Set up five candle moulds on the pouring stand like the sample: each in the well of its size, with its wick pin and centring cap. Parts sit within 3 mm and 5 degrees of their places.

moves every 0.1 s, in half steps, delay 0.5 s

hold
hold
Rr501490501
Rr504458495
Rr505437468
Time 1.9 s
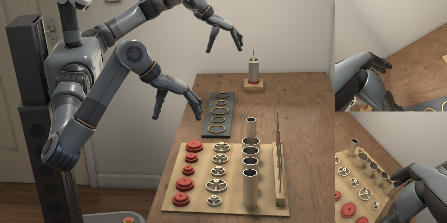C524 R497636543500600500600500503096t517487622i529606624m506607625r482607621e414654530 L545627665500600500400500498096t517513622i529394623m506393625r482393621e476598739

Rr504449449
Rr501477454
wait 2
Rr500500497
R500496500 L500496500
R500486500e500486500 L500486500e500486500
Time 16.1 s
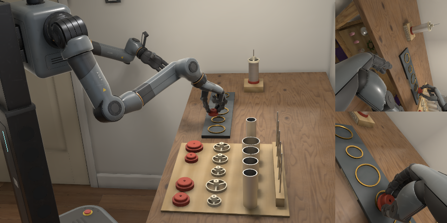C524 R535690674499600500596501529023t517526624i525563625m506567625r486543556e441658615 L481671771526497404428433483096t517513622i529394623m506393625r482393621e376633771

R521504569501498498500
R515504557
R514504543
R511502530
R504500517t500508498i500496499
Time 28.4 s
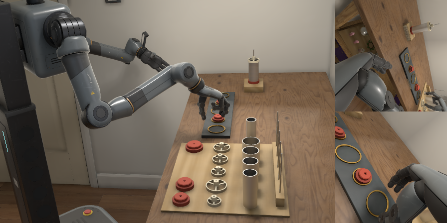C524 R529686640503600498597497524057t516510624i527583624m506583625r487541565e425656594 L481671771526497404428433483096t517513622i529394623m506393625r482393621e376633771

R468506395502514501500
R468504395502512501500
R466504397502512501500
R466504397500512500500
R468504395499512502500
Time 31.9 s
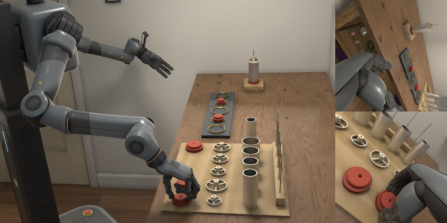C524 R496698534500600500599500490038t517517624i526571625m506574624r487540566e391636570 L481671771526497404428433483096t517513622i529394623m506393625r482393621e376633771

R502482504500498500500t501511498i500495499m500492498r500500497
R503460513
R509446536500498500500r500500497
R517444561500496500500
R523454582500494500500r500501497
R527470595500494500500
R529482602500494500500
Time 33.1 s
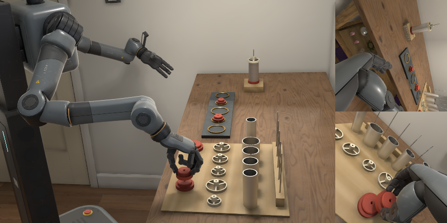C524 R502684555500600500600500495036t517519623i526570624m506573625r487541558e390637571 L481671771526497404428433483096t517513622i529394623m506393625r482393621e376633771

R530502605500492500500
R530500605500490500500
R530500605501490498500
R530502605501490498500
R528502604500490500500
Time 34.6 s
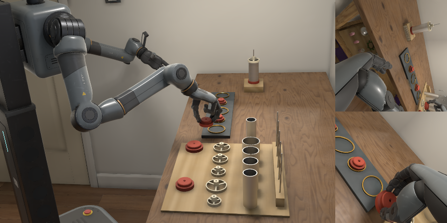C524 R525684641500600500598500518035t517519623i526570624m506573625r486542556e427656594 L481671771526497404428433483096t517513622i529394623m506393625r482393621e376633771

R528502604500492500500
R528500604501494498500
R527500605501494498500
R527500605501494498500
R528502604501494498500
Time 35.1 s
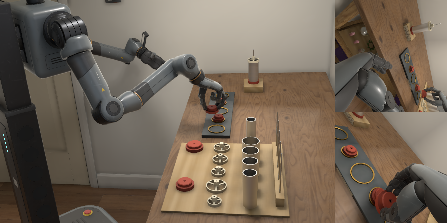C524 R533685670500600500596500526035t517519623i526570624m506573625r486542556e442656611 L481671771526497404428433483096t517513622i529394623m506393625r482393621e376633771

R527504603501496498500
R528508601501496498500
R525510596
R522512586
R519518571
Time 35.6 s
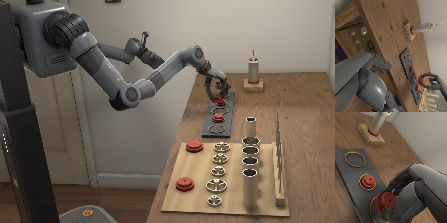C524 R541685699500600500595500532035t517519623i526570624m506573625r486542556e455651632 L481671771526497404428433483096t517513622i529394623m506393625r482393621e376633771

R514522556
R509524536
R505522519m500491497r500501500
R502516507
hold
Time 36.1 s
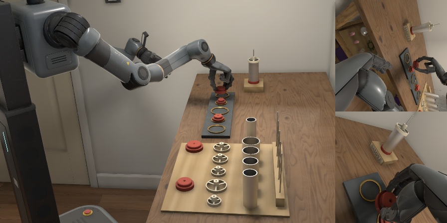C524 R548688724500600500594500534035t517519623i526570624m506573625r486542556e462639654 L481671771526497404428433483096t517513622i529394623m506393625r482393621e376633771

hold
hold
R500506500498500499500
R500512503495500496500
R499514504
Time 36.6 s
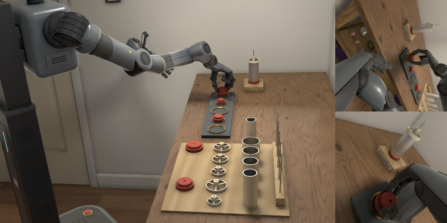C524 R550693732500600500594500534035t517519623i526570624m506573625r486543556e463633661 L481671771526497404428433483096t517513622i529394623m506393625r482393621e376633771

R499512502
R500510500
R500508500
R500504500
R498504499
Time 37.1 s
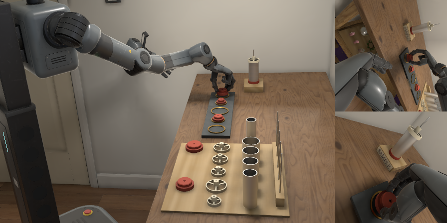C524 R550695732502600498594499534035t517519623i526569624m506573625r486543556e462633662 L481671771526497404428433483096t517513622i529394623m506393625r482393621e376633771

hold
hold
hold
Rt501505500i500498500m500496499
R501500498t500499500i500499500m500499500
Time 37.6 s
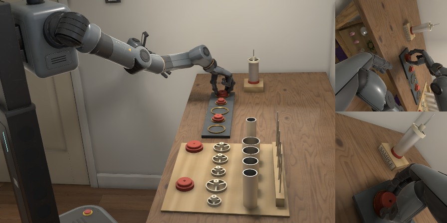C524 R550697732502600498594499534035t517519623i526569624m506573625r486543556e462632663 L481671771526497404428433483096t517513622i529394623m506393625r482393621e376633771

Ri500501500m500501500
R500496497t500498500i500502500m500502500
R498480496t500498500i500503500m500503500
R497462487500502500500t500497500i500503500m500504500
R491454461500504500500t500492500i501510500m500508500r500498504
R481460432500504500500t500490500i501513500m500511500r500497506
R474470409500506500500t500493500r500498507e482558409
R472482399502508501500r500499506
R472492396500508503500m500501499r500500504
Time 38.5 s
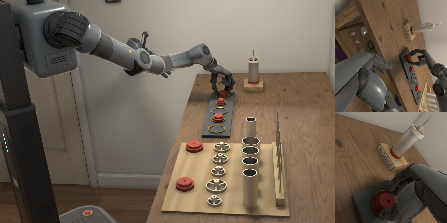C524 R550693731502600498594499534042t517516624i526573625m506576625r486543556e462635660 L481672771526497404428433483096t517513622i529394623m506393625r482393621e376633771

R471498398499508502500
R469500396499508502500r500500501
R470502395499508502500r500500501
R470504395499508502500
R470504395500510503500
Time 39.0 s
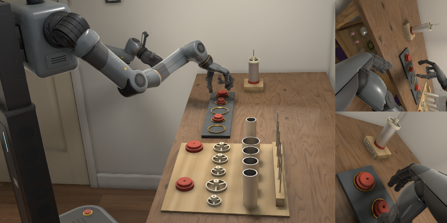C524 R543686707502600499596498528062t517507624i527586625m506587625r487540565e456649637 L481671771526497404428433483096t517513622i529394623m506393625r482393621e376633771

R472504396500510503500
R472504396500510500500
R472504396500510500500e450504432
R470504395499510502500e450498435
R471504398499510502500e446496442
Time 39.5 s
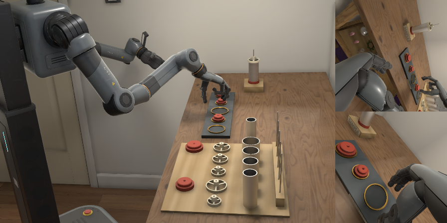C524 R535686679501600499598499520062t517507624i527586625m506586624r487540567e443657617 L481671771526497404428433483096t517513622i529394623m506393625r482393621e376633771

R471504398502510501500e444492446
R471504398502510501500
R470504395499510502500
R470504395499510502500
R471504398500510500500
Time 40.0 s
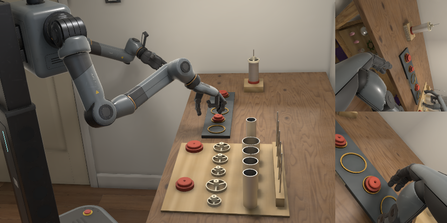C524 R527687650501600499599499511062t517507624i527586625m506586624r487540567e429657599 L481671771526497404428433483096t517513622i529394623m506393625r482393621e376633771

R471502398500510500500
R471502398500510500500
R469504396499508502500
R470504395499508502500
R472504396500508500500
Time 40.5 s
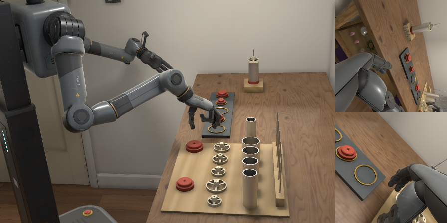C524 R519688622501600500600499502062t517507624i527586625m506586624r487540567e412654586 L481671771526497404428433483096t517513622i529394623m506393625r482393621e376633771

R471504398502508501500
R469502396500506500500
R471502398500504500500
R471502403500504500500
R475502411
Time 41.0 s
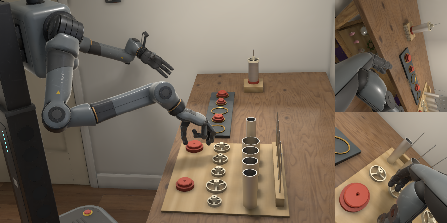C524 R511689594500600500600500494062t517507624i527586625m506586624r487540567e399647578 L481671771526497404428433483096t517513622i529394623m506393625r482393621e376633771

R479502422
R481502435
R485500449
R489500463
R495502481
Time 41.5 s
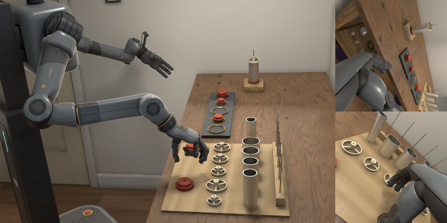C524 R503689567500600500599500490062t517507624i527586625m506586624r487540567e390638572 L481671771526497404428433483096t517513622i529394623m506393625r482393621e376633771

R498500496
hold
hold
R500516500t500503500i500497500m500497500
R500530497t500505500i500495500m500495500
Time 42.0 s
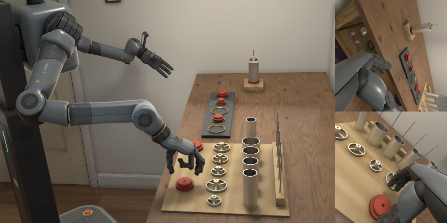C524 R500690555500600500599500490062t517507624i527586625m506586624r487540567e388634569 L481671771526497404428433483096t517513622i529394623m506393625r482393621e376633771

R500534497t500505500
R500532500t500505500i500495500m500495500
R500524500t500504500i500495500m500495500
R500514500t500504500i500495500m500495500
Rt500504500i500495500m500495500
Rt500504500i500495500m500496500
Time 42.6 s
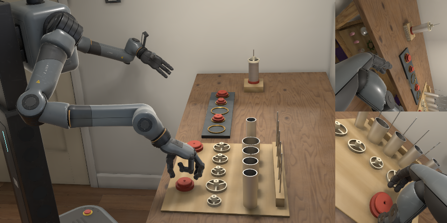C524 R500695554500600500599500490054t517511624i527582625m506582624r487540567e388636570 L481671771526497404428433483096t517513622i529394623m506393625r482393621e376633771

Rt500499500i500495500m500496500
Ri500498500m500501500
R500502500t500505500m500499500
Rt501510499i500498499m500497499r500500497
Rt501513498i500496499m500495499
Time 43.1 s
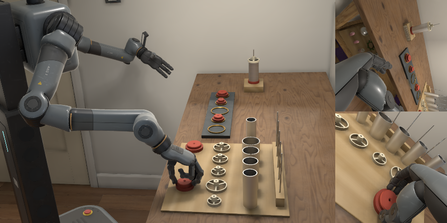C524 R500698554500600500599500490043t517515624i526574625m506576625r487540567e389637571 L481671771526497404428433483096t517513622i529394623m506393625r482393621e376633771

Rr500500497
Ri500494499m500494498r500500497
Rt501511499r500500497
R500498503r500500497
R504484511500498500500
R509470523500496500500r500500497
R517468548500494500500
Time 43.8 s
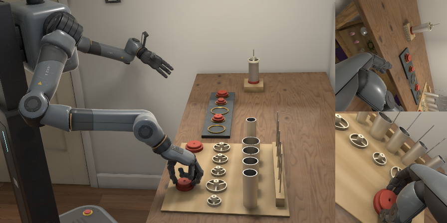C524 R500698554500600500599500490042t517516623i526573624m506576625r487540563e389637571 L481671771526497404428433483096t517513622i529394623m506393625r482393621e376633771

R527472574500490500500
R534478591500488500500r500501499
R536484595500486500500
R538488599500484500500
R538490599502482501500r500501499
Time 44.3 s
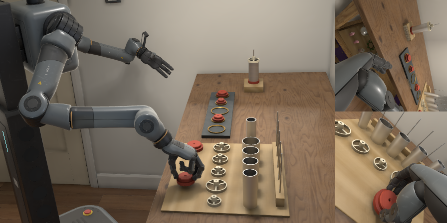C524 R502694560500600500600500492042t517516624i526573624m506576624r487540558e389637571 L481671771526497404428433483096t517513622i529394623m506393625r482393621e376633771

R538492599502482501500
R538492599500482500500
R536492600500482500500
R535492599500482500500
R536494597501482498500
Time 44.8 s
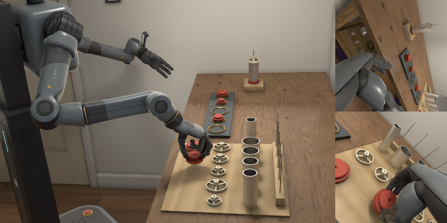C524 R512689586500600500600500507042t517516624i526573624m506576624r487542557e399641572 L481671771526497404428433483096t517513622i529394623m506393625r482393621e376633771

R538496599501484498500
R538496599500486500500
R536498597500488500500
R533502592501490498500
R529508581501492498500
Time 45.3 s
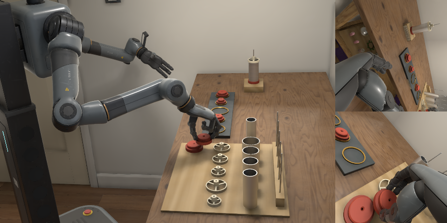C524 R521688613500600500597500523042t517516624i526573624m506576624r487542557e414646577 L481671771526497404428433483096t517513622i529394623m506393625r482393621e376633771

R523512566
R519516552500498500500
R513520537
R508520522
R502514510
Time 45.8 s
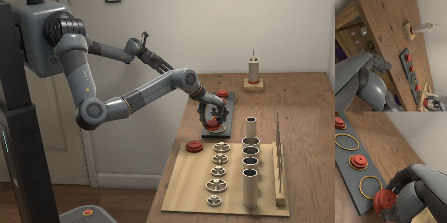C524 R531688638500600500594500533042t517516624i526573624m506576624r487542557e430651586 L481671771526497404428433483096t517513622i529394623m506393625r482393621e376633771

hold
hold
R500504497500500497500
R501510496
R500514497
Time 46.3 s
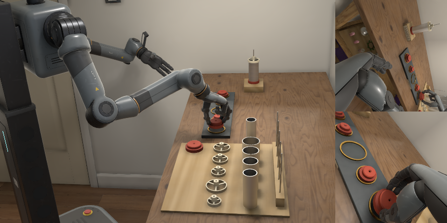C524 R534693647500600500594500534042t517516624i526573624m506576624r487542557e435653593 L481672771526497404428433483096t517513622i529394623m506393625r482393621e376633771

R498512499
R498510499
R500508500
R500506500
R500504500
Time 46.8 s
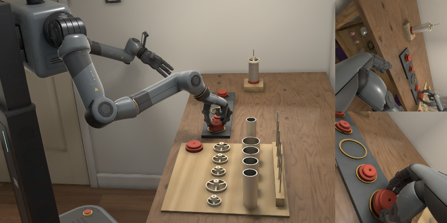C524 R534695647501600500594499534042t517516624i526573624m506576624r487542557e434653593 L481671771526497404428433483096t517513622i529394623m506393625r482393621e376633771

hold
hold
Rt500506500i500498500m500497500
R500500500t500499500i500499500m500499500
R500498500i500501500m500501500
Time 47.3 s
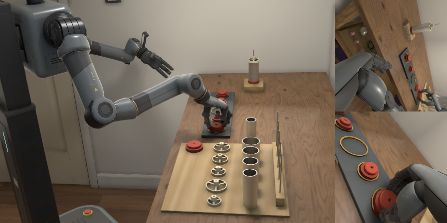C524 R534697647501600500594499534041t517516624i526573624m506576624r487542557e434653593 L481671771526497404428433483096t517513622i529394623m506393625r482393621e376633771

R500496500t500498500i500502500m500502500
R498480496500504500500t500498500i500502500m500503500e501496493
R492462488500510500500t500497500i500503500m500504500e495496488
R476460467500520500500t500493500i501510500m500508500r500499504e473500483
R458468444500528500500t500491500i501512500m500510500r500498506
R448478434500532500500r500498506
R448488428499534502500r500499506
R448496428500532503500t500499500i500502500r500500504
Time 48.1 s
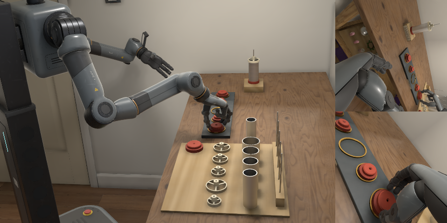C524 R534693646501600500595499531048t516513624i526576625m506579625r487542557e433653592 L481672771526497404428433483096t517513622i529394623m506393625r482393621e376633771

R448500431502530501500
R453502438500524500500
R461506447499516502500r500500501
R472512461
R482514475
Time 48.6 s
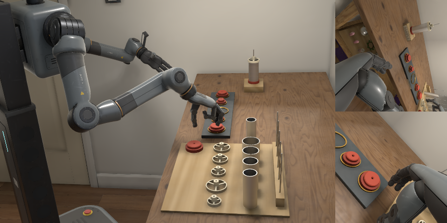C524 R521687628501600500600499503067t516504624i527588625m506588625r487540565e417654587 L481671771526497404428433483096t517513622i529394623m506393625r482393621e376633771

R490510487
hold
hold
hold
R498516499t500504500i500495500m500495500
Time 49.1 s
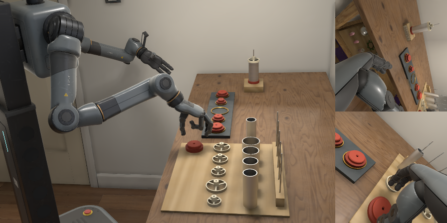C524 R511689616500600500599500490067t516505624i527589625m506588625r487540567e404652584 L481671771526497404428433483096t517513622i529394623m506393625r482393621e376633771

R498532499
R498536499t500504500i500495500m500495500
R500532500t500504500i500495500m500495500
R500522500t500504500i500495500m500495500
R500514500t500504500i500495500m500495500
R500506500t500504500i500495500m500495500
